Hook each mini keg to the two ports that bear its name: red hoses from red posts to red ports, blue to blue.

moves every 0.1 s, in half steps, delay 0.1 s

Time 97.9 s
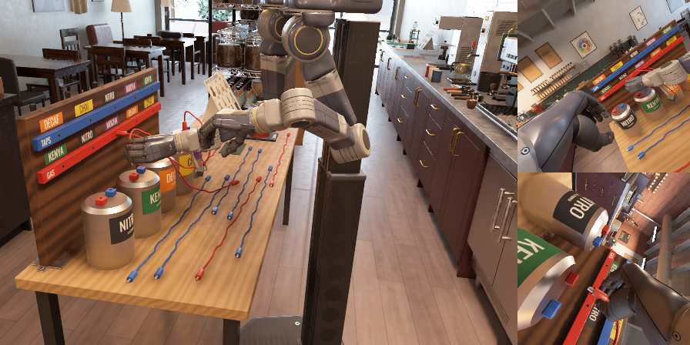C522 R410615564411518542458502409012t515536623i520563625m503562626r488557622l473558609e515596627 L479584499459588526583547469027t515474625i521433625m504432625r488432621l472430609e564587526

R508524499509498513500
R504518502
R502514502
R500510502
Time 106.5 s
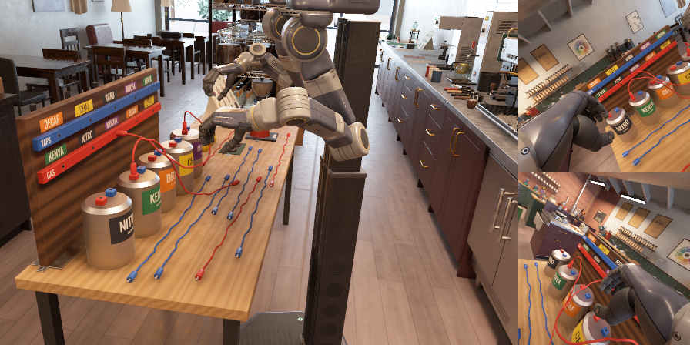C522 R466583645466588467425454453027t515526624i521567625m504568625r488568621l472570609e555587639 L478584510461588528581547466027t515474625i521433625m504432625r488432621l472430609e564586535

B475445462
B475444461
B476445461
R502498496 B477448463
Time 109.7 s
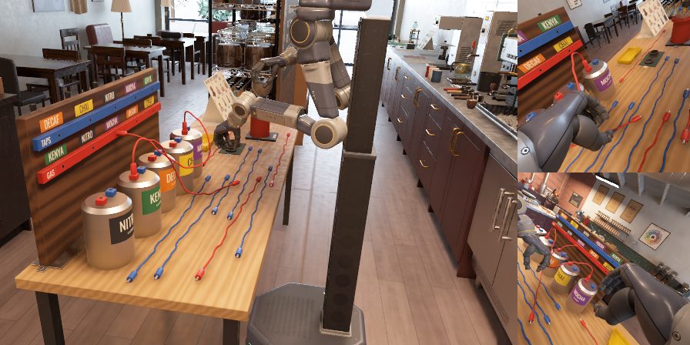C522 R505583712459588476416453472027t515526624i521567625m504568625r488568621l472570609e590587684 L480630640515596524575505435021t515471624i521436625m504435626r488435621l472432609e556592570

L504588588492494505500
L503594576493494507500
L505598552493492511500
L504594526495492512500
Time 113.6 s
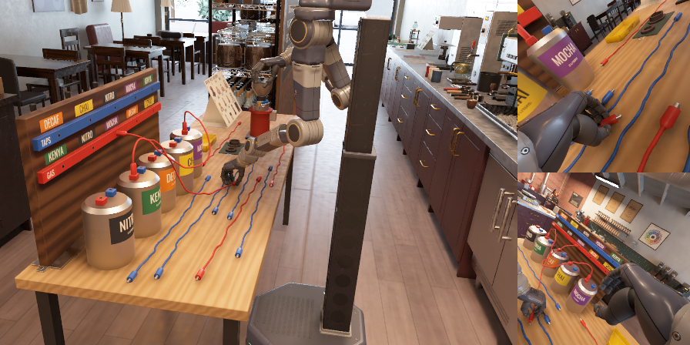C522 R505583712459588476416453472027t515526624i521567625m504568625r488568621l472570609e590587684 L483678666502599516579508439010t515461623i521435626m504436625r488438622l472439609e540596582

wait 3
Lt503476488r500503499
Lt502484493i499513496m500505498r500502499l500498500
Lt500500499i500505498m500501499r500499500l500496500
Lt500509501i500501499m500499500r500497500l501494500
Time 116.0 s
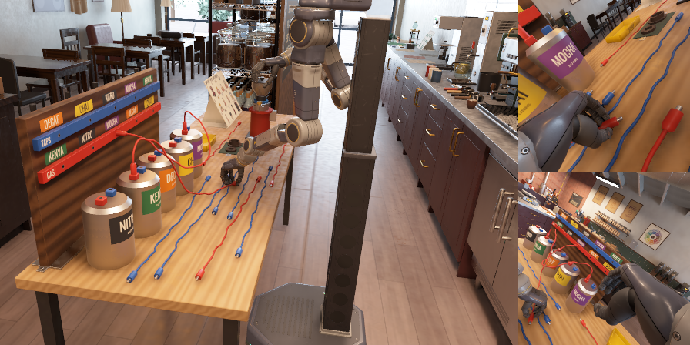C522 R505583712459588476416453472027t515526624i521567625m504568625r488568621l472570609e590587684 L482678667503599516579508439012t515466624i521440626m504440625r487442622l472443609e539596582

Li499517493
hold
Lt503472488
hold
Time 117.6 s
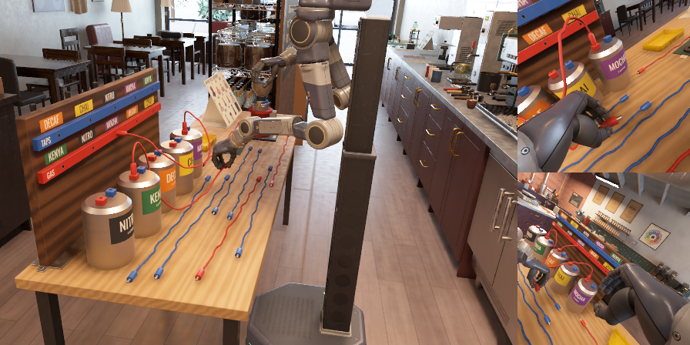C522 R505583712459588476416453472027t515526624i521567625m504568625r488568621l472570609e590587684 L474652648503597525592508462010t516465624i521439626m504440625r488443621l472444609e554593571

L480456438510466495500
L480456438510468495500
L480456438512468495500
L480456440512466495500
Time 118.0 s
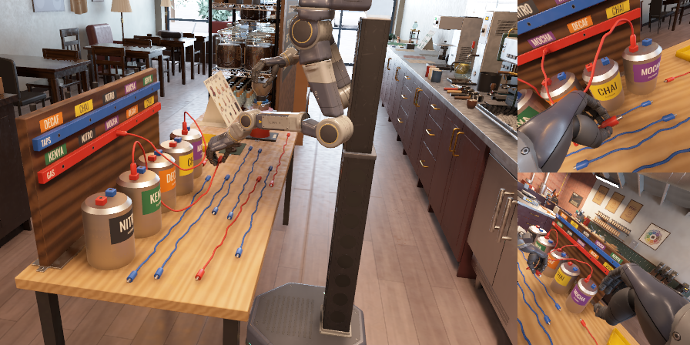C522 R505583712459588476416453472027t515526624i521567625m504568625r488568621l472570609e590587684 L469640633499594535599505490010t516465624i521439626m504440625r488443621l472444609e561591569

L480456440511466493500
L482456439511468493500
L480456440510468495500
L480456440510468495500
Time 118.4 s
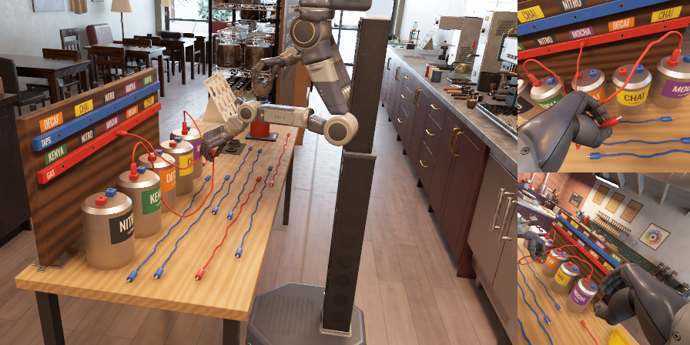C522 R505583712459588476416453472027t515526624i521567625m504568625r488568621l472570609e590587684 L464630620493590543599499516010t516465624i521439626m504440625r488443621l472444609e566589571

L480456440512468495500
L480456440512466495500
L480456440509466493500
L483456441509468493500
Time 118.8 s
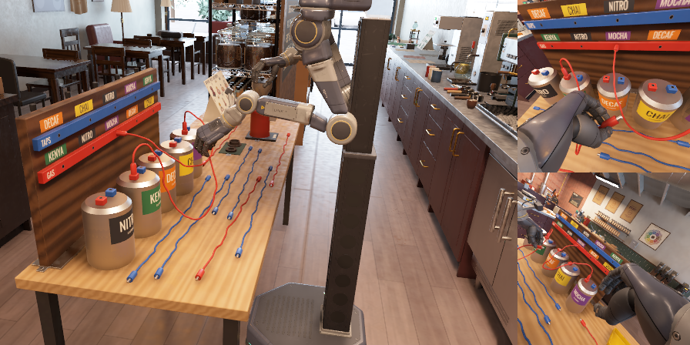C522 R505583712459588476416453472027t515526624i521567625m504568625r488568621l472570609e590587684 L459620606485587548591493541010t516465624i521439626m504440625r488443621l472444609e567590575

L483454441512468495500
L480456440512466495500
L480456440512466495500
L481454442512468495500
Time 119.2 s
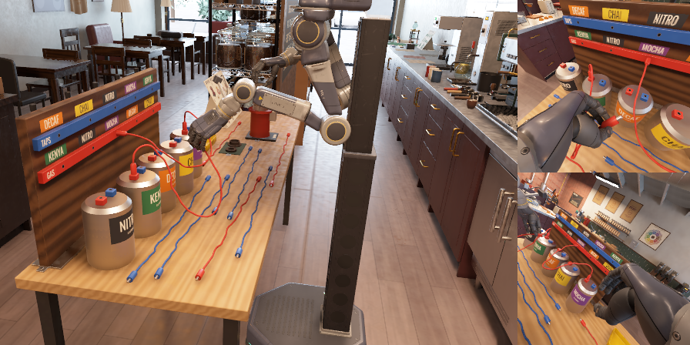C522 R505583712459588476416453472027t515526624i521567625m504568625r488568621l472570609e590587684 L455612595478584550579486559010t516465624i521439626m504440625r488443621l472444609e561592580

L481456444509468493500
L479458446509468493500
L480466456510474495500
L485476471506482497500
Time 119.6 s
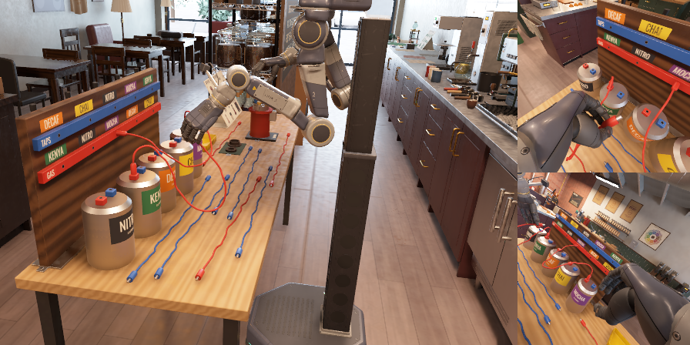C522 R505583712459588476416453472027t515526624i521567625m504568625r488568621l472570609e590587684 L449600580468580550558475577010t516465624i521439626m504440625r488444621l472444609e548595585

L495486484502490498500
L499494494
hold
L502500500500500500500
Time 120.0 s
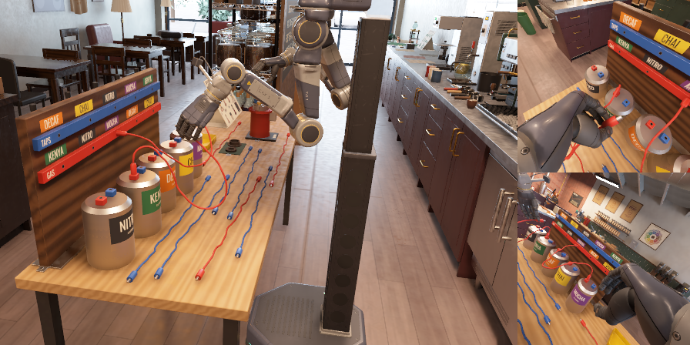C522 R505583712459588476416453472027t515526624i521567625m504568625r488568621l472570609e590587684 L447597576465579549551472581010t516465624i521439626m504440625r488444621l472444609e541596586

hold
B501504500
B505513500
B510526500
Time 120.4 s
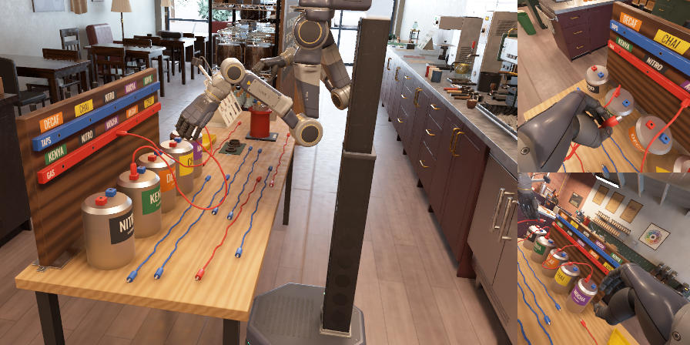C522 R505583712459588475416453473027t515526624i521567625m504568625r488568621l472570609e590587683 L447597576464580549551472582010t516465624i521439626m504440625r488444621l472444609e541596585

B515538500
L493506485502500500500 B518548500
B520554500
B521556500
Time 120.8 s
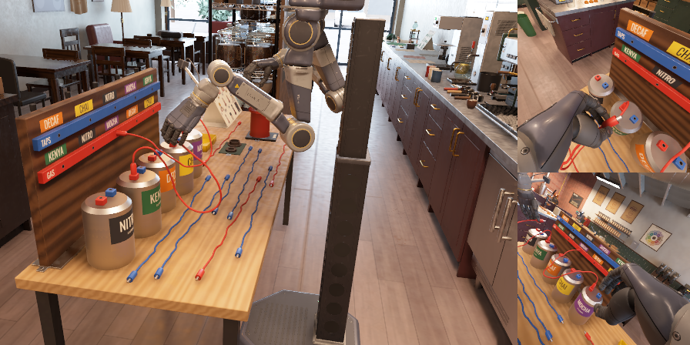C522 R495583694459588476416453472027t515526624i521567625m504568625r488568621l472570609e581587669 L437597558464579549551472582010t516465624i521439626m504440625r488444621l472444609e532596571

B521554500
B519549500
B516542500
B512532500
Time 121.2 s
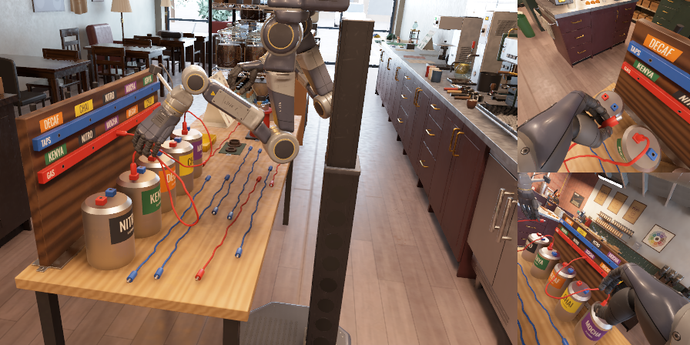C522 R483583674459588476416453472027t515526624i521567625m504568625r488568621l472570609e568587646 L425598538465579550551472581010t516465624i521439626m504440625r488444621l472444609e520596548

B508520500
B503508500
hold
hold
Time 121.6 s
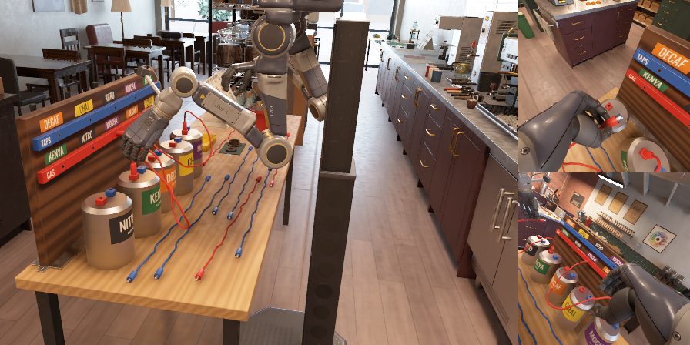C522 R478583665459588476416453472027t515526624i521567625m504568625r488568621l472570609e563587637 L419598529465579550551472581010t516465624i521439626m504440625r488444621l472444609e514596539

hold
hold
L497502492
hold
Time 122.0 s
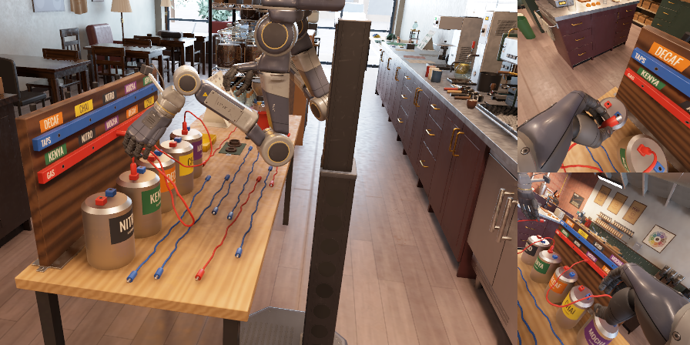C522 R479583666459588476416453473027t515526624i521567625m504568625r488568621l472570609e563587638 L420597530464579549551472581010t516465624i521439626m504440625r488444621l472444609e514596540

hold
hold
hold
hold
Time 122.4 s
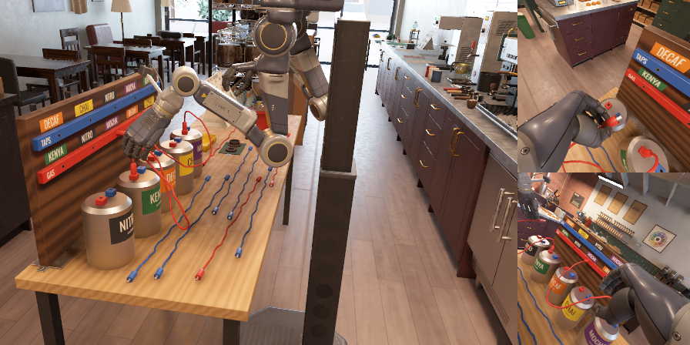C522 R478583665459588476416453472027t515526624i521567625m504568625r488568621l472570609e563587637 L420597530464579550551472581010t516465624i521439626m504440625r488444621l472444609e514596539

L472488503504486498500
L440478503510472495500
L428474507512468495500
L428476507510470495500
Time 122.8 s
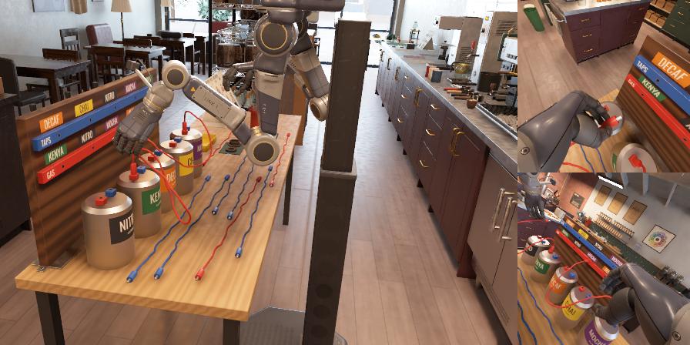C522 R479583666459588476416453472027t515526624i521567625m504568625r488568621l472570609e563587637 L411594531460578548539467586010t516465624i521439626m504440625r488444621l472444609e505596541

L430488506509472493500
L432504508507474489500
L442532505503484486500
L454562502501494484500
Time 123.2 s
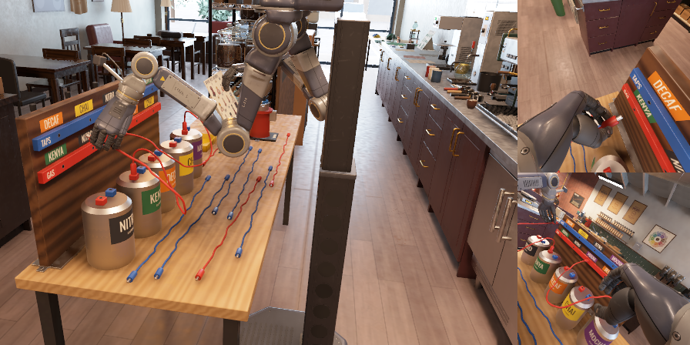C522 R478583666459588476416453472027t515526624i521567625m504568625r488568621l472570609e563587637 L397593532455578544520460590010t516465624i521439626m504440625r488444621l472444609e486591545

L466580499498502482500
L476582498498508482500
L486564499499506486500
L492540501499504490500
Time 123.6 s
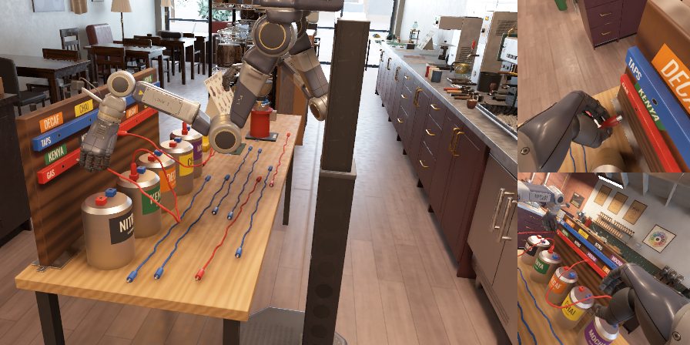C522 R478583666459588476416453472027t515526624i521567625m504568625r488568621l472570609e563587637 L388611532468584544514458590010t516465624i521439626m504440625r488444621l472444609e480589545

L498518500
hold
hold
hold
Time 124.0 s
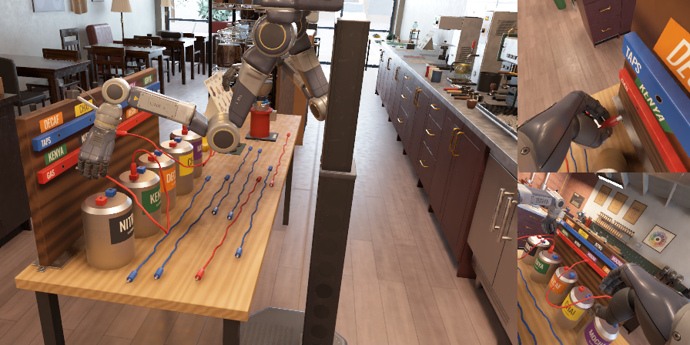C522 R478583666459588476416453472027t515526624i521567625m504568625r488568621l472570609e563587637 L387615533472585544514458590010t516465624i521439626m504440625r488444621l472444609e479588545

hold
hold
hold
hold
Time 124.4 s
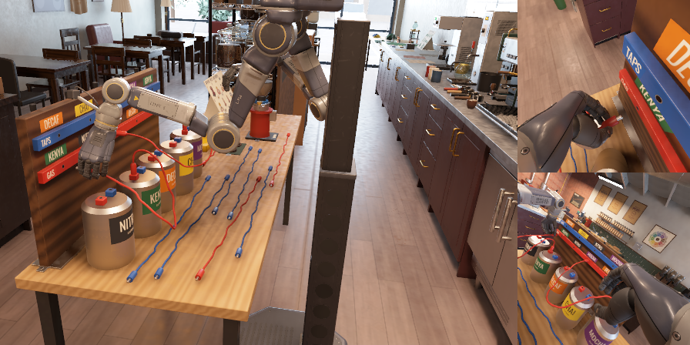C522 R478583666459588476416453472027t515526624i521567625m504568625r488568621l472570609e563587637 L387615533472585544514458590010t516465624i521439626m504440625r488444621l472444609e479588545

hold
hold
hold
hold
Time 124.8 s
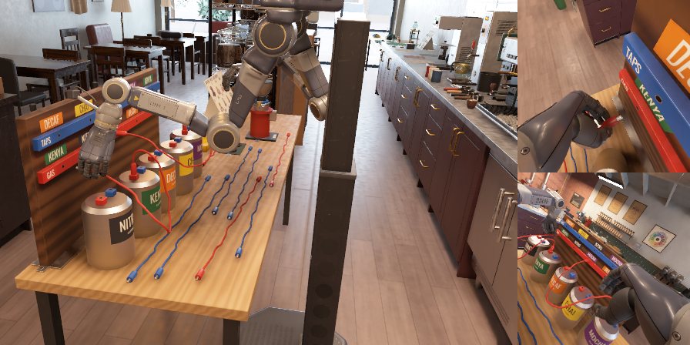C522 R478583666459588476416453472027t515526624i521567625m504568625r488568621l472570609e563587637 L387615533472585544514458590010t516465624i521439626m504440625r488444621l472444609e479588545

hold
hold
hold
hold
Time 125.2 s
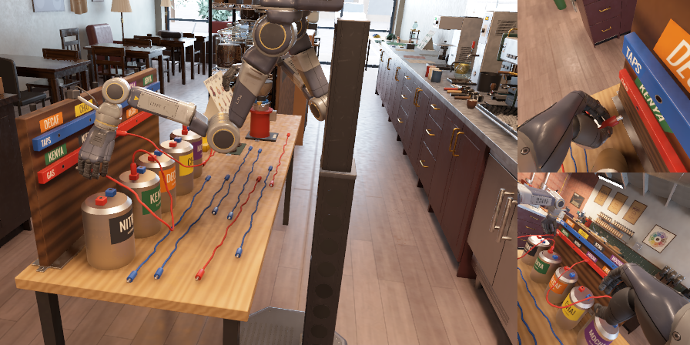C522 R478583666459588476416453472027t515526624i521567625m504568625r488568621l472570609e563587637 L387615533472585544514458590010t516465624i521439626m504440625r488444621l472444609e479588545

hold
hold
hold
hold
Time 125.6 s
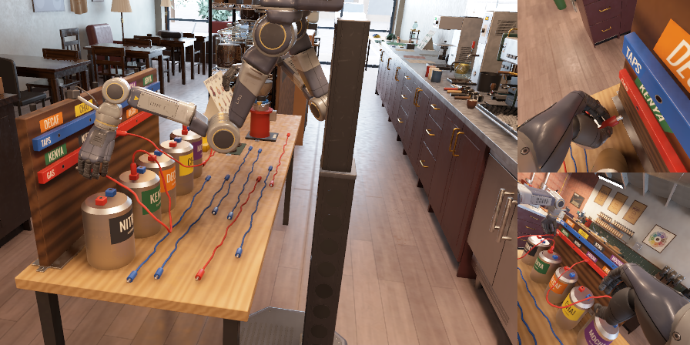C522 R478583666459588476416453472027t515526624i521567625m504568625r488568621l472570609e563587637 L387615533472585544514458590010t516465624i521439626m504440625r488444621l472444609e479588545

hold
hold
L488494499497504490500
L474490498496508478500
L468488497496510474500
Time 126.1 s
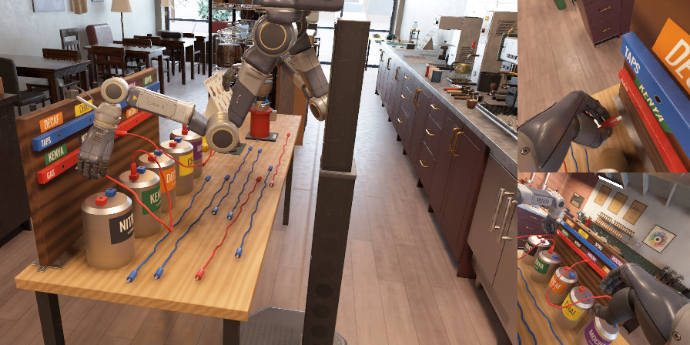C522 R478583666459588476416453472027t515526624i521567625m504568625r488568621l472570609e563587637 L387615533473585544514458590010t516465624i521439626m504440625r488444621l472444609e476587545

L470490497496510476500
L478492498497506486500
L486494501
L490496503
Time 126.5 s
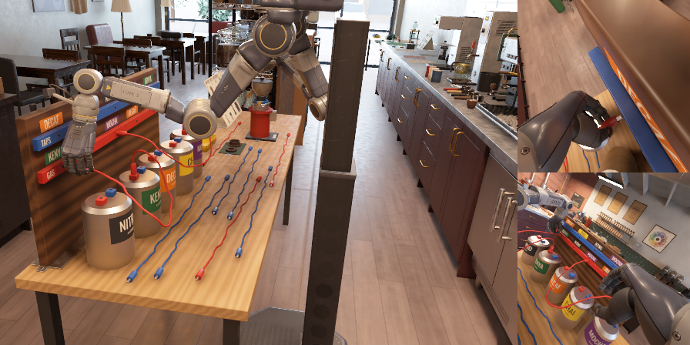C522 R478583666459588476416453472027t515526624i521567625m504568625r488568621l472570609e563587637 L380613532491590543513458590010t516465624i521439626m504440625r488444621l472444609e463578544

L492498503
L492500501
L492500501500498500500
L492498501500496498500
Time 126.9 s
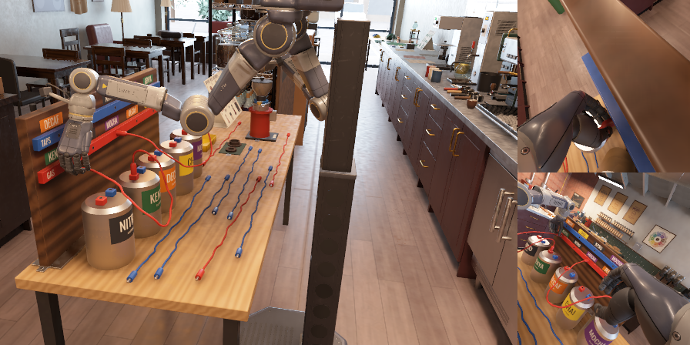C522 R478583666459588476416453472027t515526624i521567625m504568625r488568621l472570609e563587637 L378613533492590542513459590010t516465624i521439626m504440625r488444621l472444609e461576545

L490496503500496498500
hold
L494498501500498502500
L494498501
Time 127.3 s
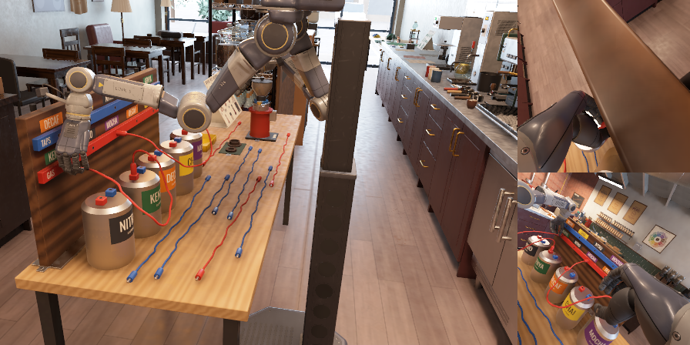C522 R479583666459588476416453472027t515526624i521567625m504568625r488568621l472570609e563587637 L377613533493590542510459590010t515465624i521439626m504440625r488443621l472444609e459575545

hold
hold
hold
hold
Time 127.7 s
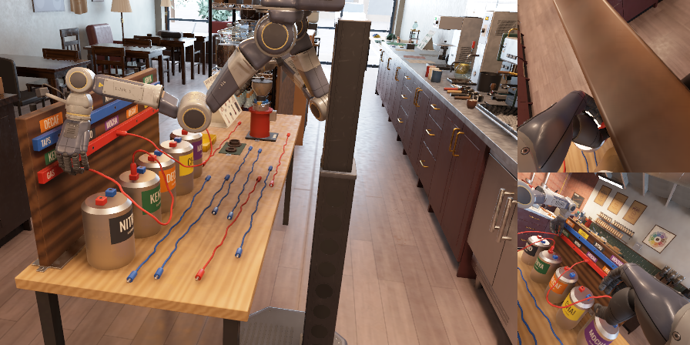C522 R478583666459588476416453472027t515526624i521567625m504568625r488568621l472570609e563587637 L377613533493590542510459591010t515465624i521439626m504440625r488443621l472444609e459575545

hold
hold
Lt506460478i499524490m500513495r500505498
L492498501t507455472i498528487m501515493
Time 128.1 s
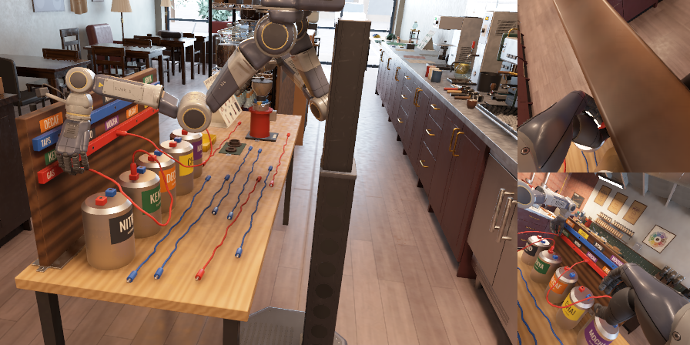C522 R479583666459588476416453472027t515526624i521567625m504568625r488568621l472570609e563587637 L377613533493590542510459591010t515465624i521439626m504440625r488443621l472444609e459575545

L486498503500494498500t508455472m501515493
L478498504500488496500t508454471i503529487r501505498l500501500
L472498507500488496500
L468496507500488498500
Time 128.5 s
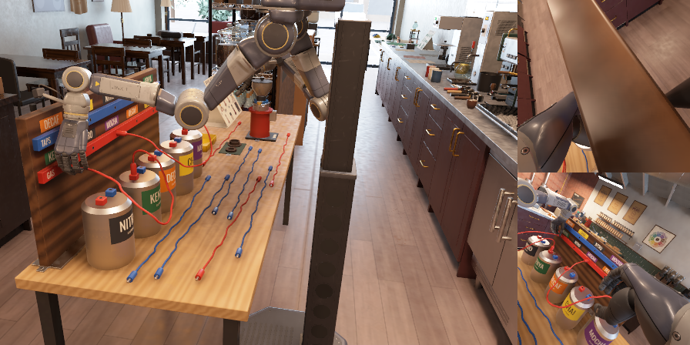C522 R479583666459588476416453472027t515526624i521567625m504568625r488568621l472570609e563587637 L375613533493591542505459591009t513464623i521440626m504439626r487442622l472444609e457572545

L471494509t510454471i499529486m501518492l500501500
hold
hold
hold
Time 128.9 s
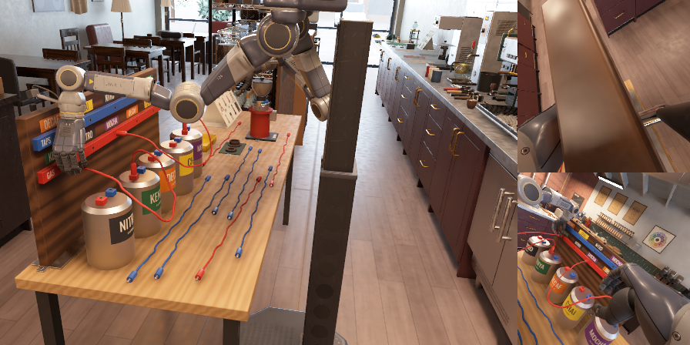C522 R479583665459588476416453472027t515526624i521567625m504568625r488568621l472570609e563587637 L374613533494591541499459591009t509462623i520440626m501438627r487440622l472445609e453568545

hold
hold
L475496510500498504500
L471496511
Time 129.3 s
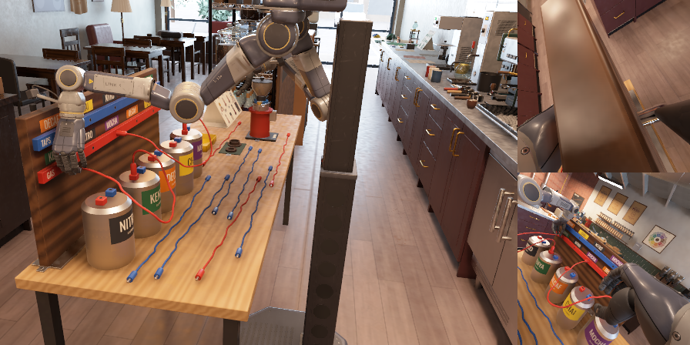C522 R479583665459588476416453472027t515526624i521567625m504568625r488568621l472570609e563587637 L374613533494591541499459591009t509462623i520439626m501438627r487440622l472446609e453568545

L475498510500496502500
L473498511500496504500
L473498511
hold
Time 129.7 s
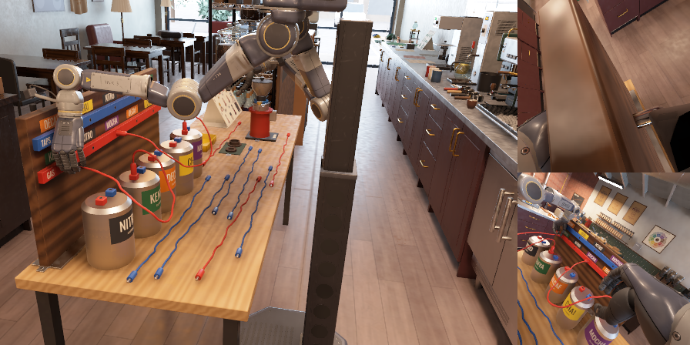C522 R480583665458588476416453472027t515526624i521567625m504568625r488568621l472570609e563587637 L373612534494591540495460591009t509462623i519439626m500438627r487440622l472446609e452566545

hold
hold
L481498508
L488498503500500504500
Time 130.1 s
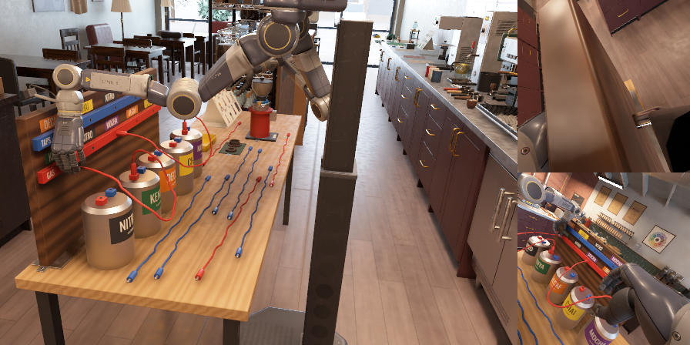C522 R480583665459588476416453472027t515526624i521567625m504568625r488568621l472570609e563587637 L373612534494591540495460591009t509462623i519439626m500438627r487440622l472446609e451566545

L496500502500500502500
L502500500500500500500t512456473m504517492r501508497l500501500
L502500500t509466483i500522491m504514494r501504498l500497500
Lt506491497i501506497m502503497r500497499l499490500
